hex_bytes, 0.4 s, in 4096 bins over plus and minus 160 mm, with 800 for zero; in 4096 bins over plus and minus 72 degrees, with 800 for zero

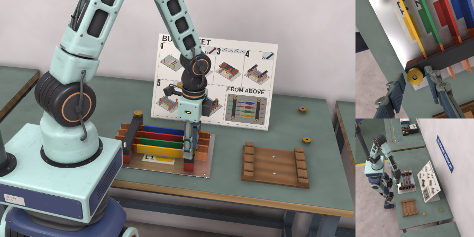R 63 772 1021, 1 100 0, 32 0 95, 40. Base. Camera 860, 2 55 84, 100 -3 0

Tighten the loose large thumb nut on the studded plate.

80D8058027FB80A27DB5F800800800
